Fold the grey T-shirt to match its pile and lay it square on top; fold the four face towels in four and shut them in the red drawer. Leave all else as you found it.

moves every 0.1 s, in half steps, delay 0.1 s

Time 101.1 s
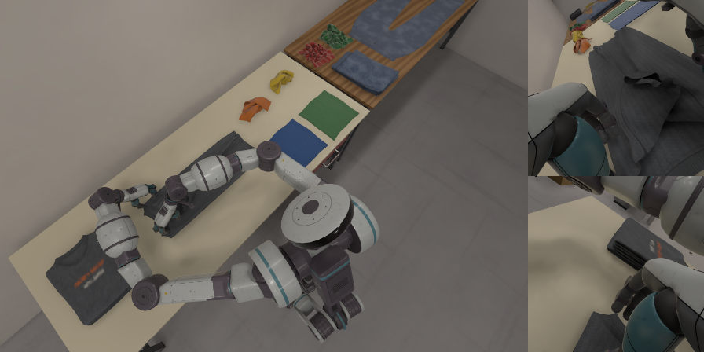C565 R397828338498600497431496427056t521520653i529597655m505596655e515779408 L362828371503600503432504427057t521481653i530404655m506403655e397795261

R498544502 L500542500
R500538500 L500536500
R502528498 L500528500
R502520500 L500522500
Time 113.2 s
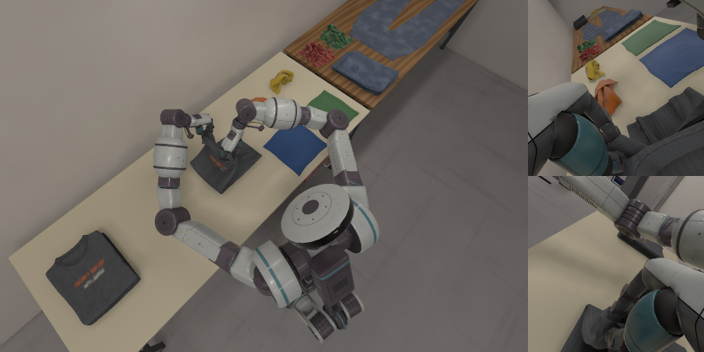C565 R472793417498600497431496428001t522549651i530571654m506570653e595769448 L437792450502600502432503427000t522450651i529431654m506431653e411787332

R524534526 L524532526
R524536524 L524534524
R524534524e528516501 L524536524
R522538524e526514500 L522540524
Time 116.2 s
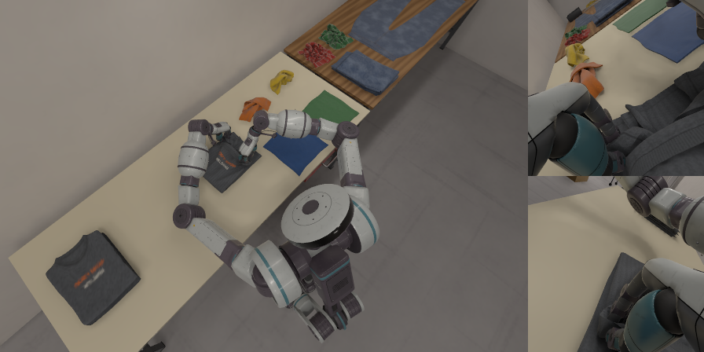C565 R489834435498600498431497427001t522549651i530571654m506569653e616790446 L453833468502600503432503427000t522450651i529431654m506431653e423806342

R505498507505500495500t500495501i500503500m500505501 L505500505505500497500t500505501i500497500m500495501
R505500507505500495500t500493502i500503501 L505500505505500497500t499507501m500496501
R505500505505500495500t500490502i500507501m500508501 L503500505505500495500t499511502i500492501m500494501
R505500505505500495500t500495501i500504501m500504501 L505500505505500495500t500507502i500496501m500498501
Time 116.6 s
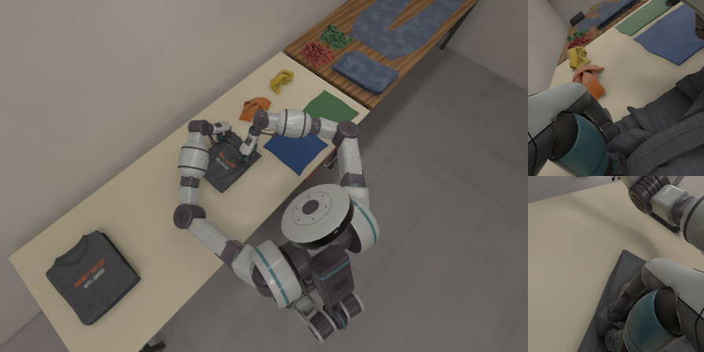C565 R490834436501600501431501427007t522545652i530573654m506573654e615788446 L454833469504600505432507427005t522454652i529429654m506427654e423808342

R505498505507500495500t500495500i500505500m500507500 L505500507505500497500t500509501i500495500m500495500
R505498505507500495500t500499500i500501500m500503500 L505500507505500497500t500506501i500499500m500498500
R505500507505500495500t500496500i500503500m500506500 L505500505505500497500t500508500i500496500m500495500
R505500507505500495500t500498500i500501500m500503501 L505500505505500495500t500504500i500499500m500499500
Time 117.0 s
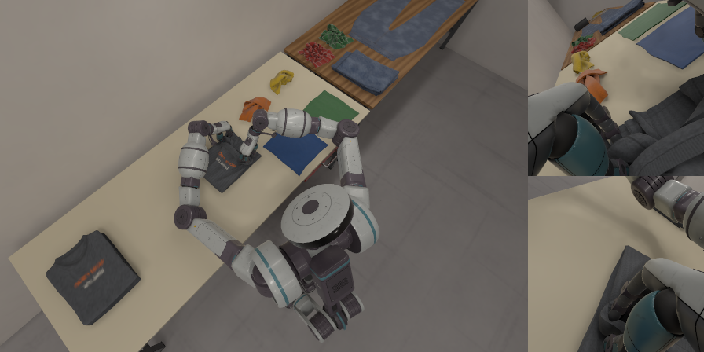C565 R492834437504600505431506427020t521539653i530578655m506580654e615786446 L455833471507599508432511427020t521463654i530423654m506423654e424809342

R505500507505500495500t500495500i500505500m500506500 L505500505t500506500i500496500m500496500
R505500505505500495500t500493500i500509500m500509500 L505502507505500495500t500508499i500493500m500494500
R509500510507500493500t500492500i500511500m500510500 L509500510507500495500t500511499i500491500m500491500
R510502512510500491500i500507500m500508500 L512504514507500493500t500509499
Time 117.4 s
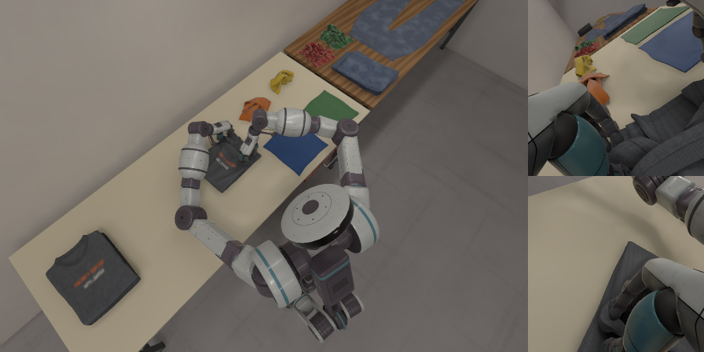C565 R493834439508599508432511428031t521534653i530584655m506586654e614785447 L457833472510599511432515428032t521470653i530418654m506418655e424811342

R512502514510500489500i500502500 L516504515507500493500e506508503
R514504514510500489500m500501500 L515506517507500493500t500502500
R514502514510500489500i500498500m500499500 L513504516507500493500t500499500
R514502514510500491500m500498500e500480502 L513504516507500493500t500498501
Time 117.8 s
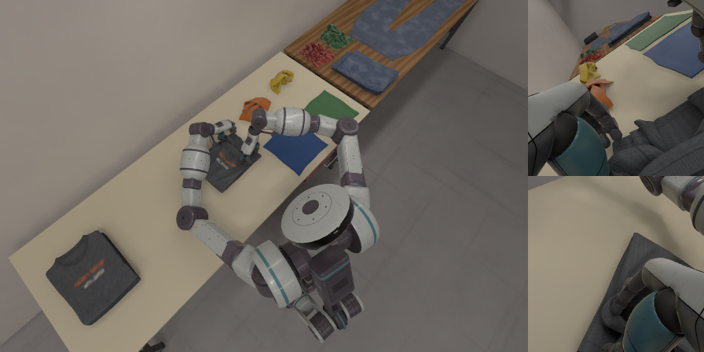C565 R496834442514598515433520429043t521528653i530590655m506594654e614782447 L460833475515598516433522429046t521479652i530412654m506412655e426812342

R514502514m500497500 L515502517t500496501
R516502515m500497500 L517500517t500496501
R517502517m500497500 L517500517t500496500
R517500519i500499500m500497500 L515502517t500497500
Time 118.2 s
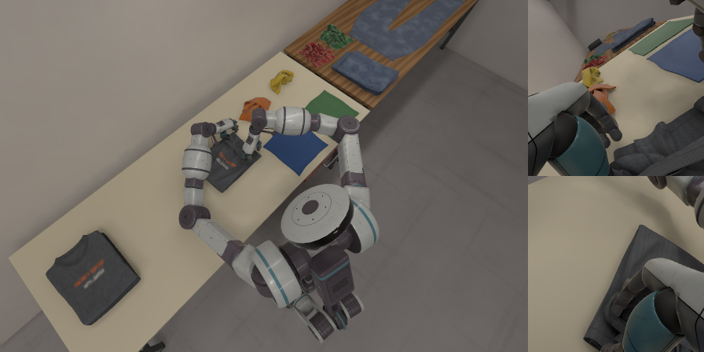C565 R499834444518597519434526430041t521528653i530588655m506591654e614780447 L463833478518597519434526430043t521475653i530412654m506412655e428814344

R515500517 L515502517t500497500
R513500516m500498500 L515500519
R515502517 L515500519
R515502517 L515500517t499498500
